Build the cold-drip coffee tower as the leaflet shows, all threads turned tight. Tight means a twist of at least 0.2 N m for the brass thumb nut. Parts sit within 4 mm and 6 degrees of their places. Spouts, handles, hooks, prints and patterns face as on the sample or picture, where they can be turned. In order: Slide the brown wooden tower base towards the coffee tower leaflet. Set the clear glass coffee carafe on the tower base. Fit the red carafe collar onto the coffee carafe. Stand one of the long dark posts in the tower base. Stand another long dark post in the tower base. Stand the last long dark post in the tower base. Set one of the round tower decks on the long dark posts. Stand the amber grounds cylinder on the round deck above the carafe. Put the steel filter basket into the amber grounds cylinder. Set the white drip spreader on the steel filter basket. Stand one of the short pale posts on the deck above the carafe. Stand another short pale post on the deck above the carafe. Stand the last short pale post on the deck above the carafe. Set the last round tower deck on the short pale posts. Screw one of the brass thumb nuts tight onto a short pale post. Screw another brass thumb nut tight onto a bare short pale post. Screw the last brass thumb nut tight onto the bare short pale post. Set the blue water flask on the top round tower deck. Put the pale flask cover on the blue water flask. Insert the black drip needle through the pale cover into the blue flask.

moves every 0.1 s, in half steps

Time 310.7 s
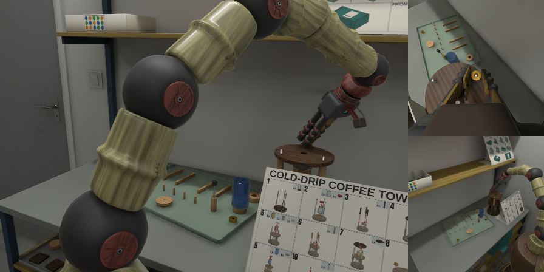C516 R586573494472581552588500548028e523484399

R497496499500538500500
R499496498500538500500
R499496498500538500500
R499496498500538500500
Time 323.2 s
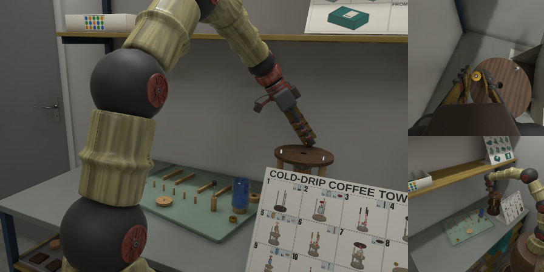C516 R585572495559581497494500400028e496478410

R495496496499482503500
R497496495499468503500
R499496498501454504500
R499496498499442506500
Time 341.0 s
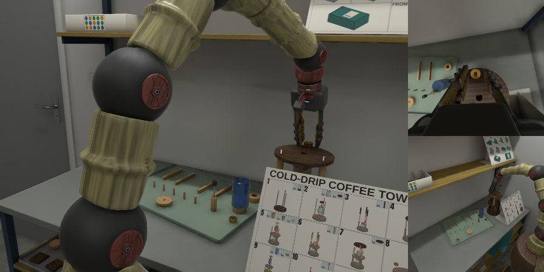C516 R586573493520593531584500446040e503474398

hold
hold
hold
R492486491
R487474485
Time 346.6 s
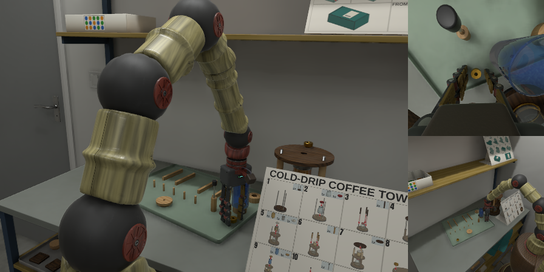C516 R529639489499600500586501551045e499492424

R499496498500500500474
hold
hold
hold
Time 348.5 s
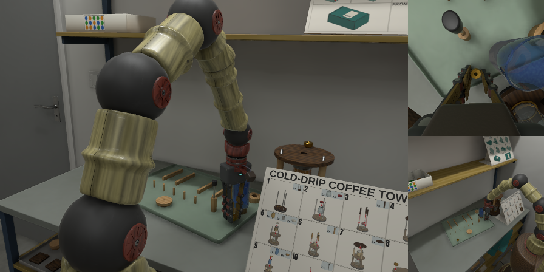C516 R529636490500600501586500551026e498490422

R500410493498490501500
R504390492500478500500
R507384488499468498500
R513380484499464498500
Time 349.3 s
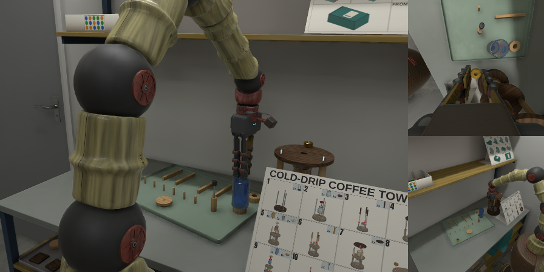C516 R536593482500600501559499581026e490473400

R549400447499462498500
R552402452499462498500
R557404459499464498500
R571414466499464498500
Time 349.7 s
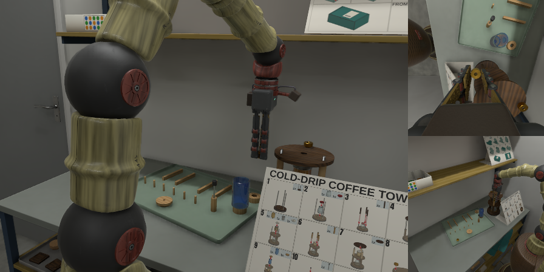C516 R547573473500600501536499593026e489468390

R586430470499462498500
R602452476499462498500
R609470479500464500500
R608486481500474500500
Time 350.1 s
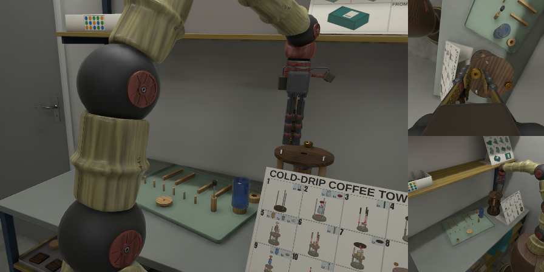C516 R567563468500600501510499600026e497470392

R601494481501484497500
R584502484501492497500
R563504489
R539508493
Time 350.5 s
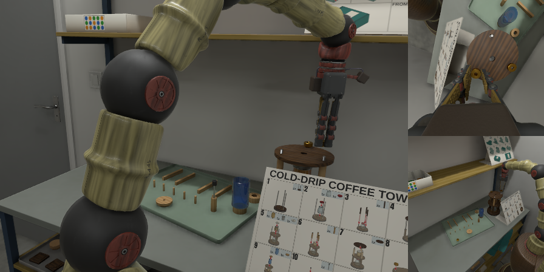C516 R586564465499600501502499600026e508474395

R519508496
R506504498
hold
hold
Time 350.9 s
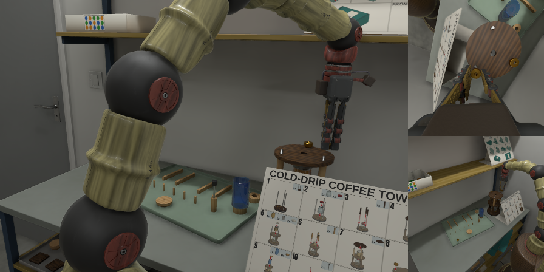C516 R589565465500600501502499600026e510476396

hold
hold
R496498498
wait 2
R496494498
hold
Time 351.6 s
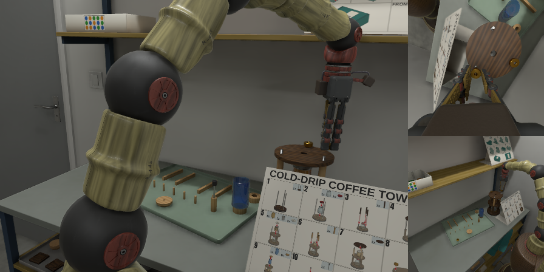C516 R589565465500600501502499600026e510475396

hold
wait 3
R494506499
R492516498
R492518498
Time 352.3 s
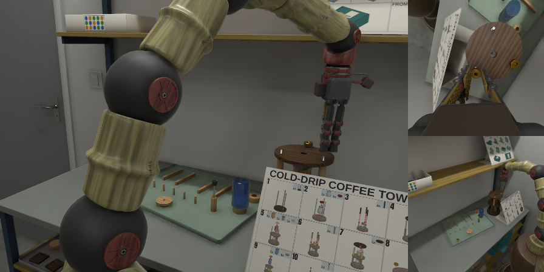C516 R588567465500600501502499600026e510476396

R494512499
R496510498
R496510498
R498512497
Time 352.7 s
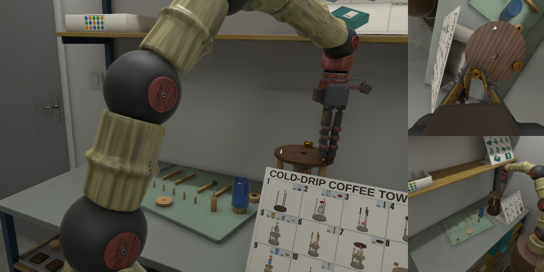C516 R588571465500600501502499600026e510476396

R499512498
R499508498
R496500498
hold
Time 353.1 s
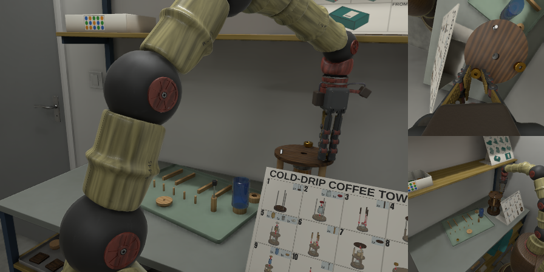C516 R588573465500600501502499600026e510476397

hold
R496498498500544500500
R496498498500590500500
R496498498501612502500
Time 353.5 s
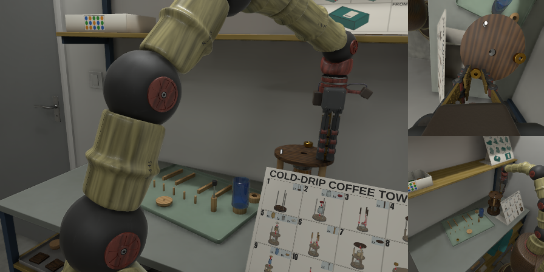C516 R588573465500600501532499595026e510476396

R498498497501614502500
R496498498501616502500
R495498496501616502500
R495498496502614503500
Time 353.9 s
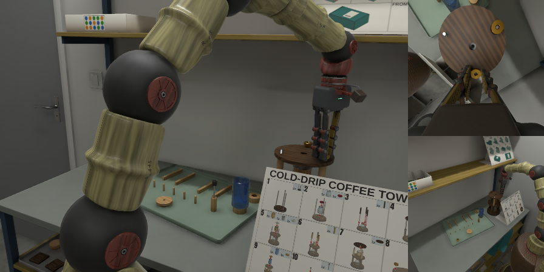C516 R588573465501600501591499541026e510476396

R495498496502614503500
R495498496501614504500
R495498496499614503500
R495498496499614503500
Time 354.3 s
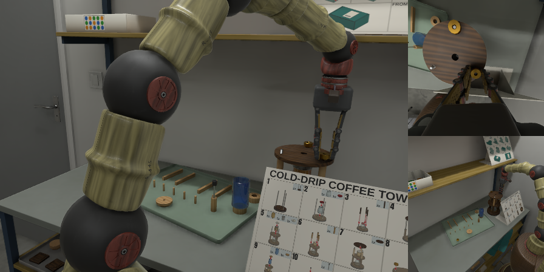C516 R588573465501600501592500462026e510476396

R495498496502614503500
R494498499502614503500
R494498499502616503500
R494498499501616504500
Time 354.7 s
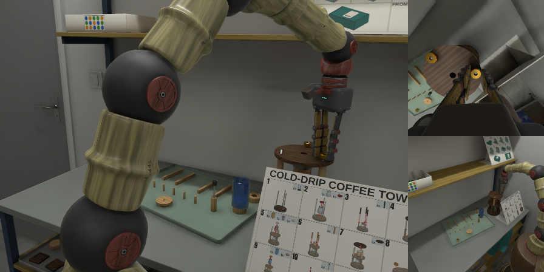C516 R588573465501600501535500406026e510476396

R494498499502614503500
R494498499502614503500
R494498499501614502500
R496498498502614503500
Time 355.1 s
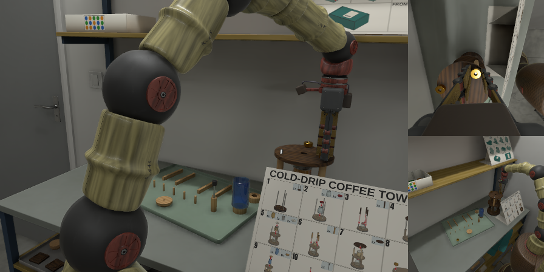C516 R588573465501600500455501411026e510476396

R496498498502614503500
R496498498502614503500
R496498498501614502500
R497498499501614502500
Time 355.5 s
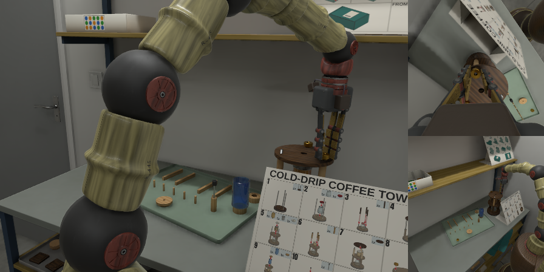C516 R588573465500600501404501471026e510476396

R497498499499614503500
R497498499501614502500
R496498498501608502500
R496498498501570502500
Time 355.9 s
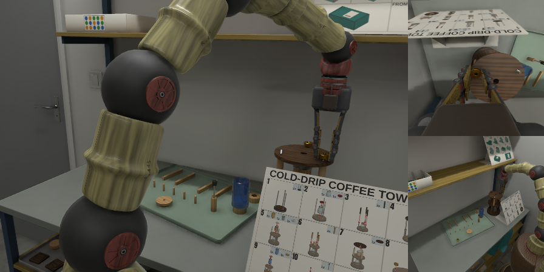C516 R588573465501600501413501549026e510476396

hold
R496498498501504502500
hold
R496498498501500502511
hold
R496498498501496502500
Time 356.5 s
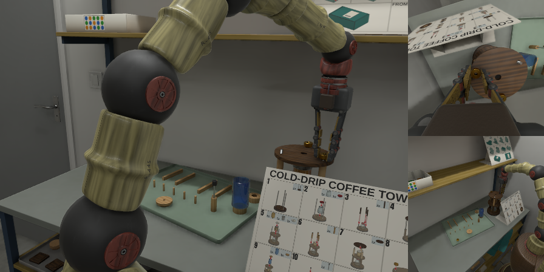C516 R588573465501600501420500560026e510476396

R496498498501490502500
R496498498500478500500
R499496498500442500500
R499494498499408498500
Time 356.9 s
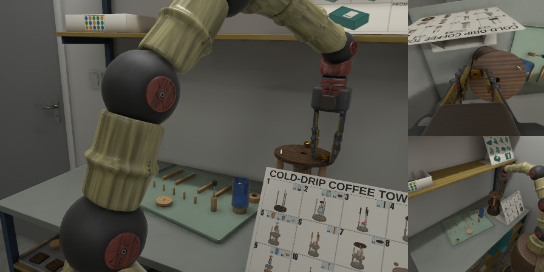C516 R588573465500600501409500542037e510477397

R499494498499390498500
R496496498501386497500
R496496498502386499500
R498496497499386498500
